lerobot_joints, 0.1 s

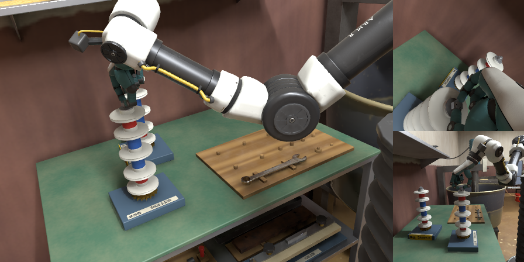R joints 43 4 81 -27 -100 45, 578 -348 276, 0 1 -100, 53 -85 0, 5, tips 19 33 106, 19 60 108, 7 45 63, -10 43 56, -22 42 51. Torso joints 412. Base. Camera 394 327 544, 5 -89 -46, -99 -1 -10
{"j1.pos": 43.1, "j2.pos": 4.5, "j3.pos": 81.4, "j4.pos": -26.9, "j5.pos": -100.2, "j6.pos": 45.5, "grip.pos": 5, "thumb_x.pos": 18.8, "thumb_y.pos": 32.6, "thumb_z.pos": 106.4, "index_x.pos": 18.5, "index_y.pos": 60.1, "index_z.pos": 108.3, "middle_x.pos": 6.6, "middle_y.pos": 44.6, "middle_z.pos": 62.7, "ring_x.pos": -10.0, "ring_y.pos": 43.1, "ring_z.pos": 55.8, "little_x.pos": -21.9, "little_y.pos": 42.0, "little_z.pos": 51.1, "t1.pos": 411.8, "forward.pos": 0.0, "left.pos": 0.0, "turn_left.pos": 0.0}

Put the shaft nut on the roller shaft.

{"j1.pos": 47.2, "j2.pos": 1.9, "j3.pos": 72.1, "j4.pos": -35.8, "j5.pos": -104.8, "j6.pos": 61.3, "grip.pos": 0, "thumb_x.pos": 18.6, "thumb_y.pos": 36.6, "thumb_z.pos": 104.4, "index_x.pos": 19.3, "index_y.pos": 51.6, "index_z.pos": 104.2, "middle_x.pos": 6.6, "middle_y.pos": 44.6, "middle_z.pos": 62.6, "ring_x.pos": -10.1, "ring_y.pos": 43.3, "ring_z.pos": 55.5, "little_x.pos": -21.6, "little_y.pos": 42.0, "little_z.pos": 51.3, "t1.pos": 411.8, "forward.pos": 0.0, "left.pos": 0.2, "turn_left.pos": 0.0}
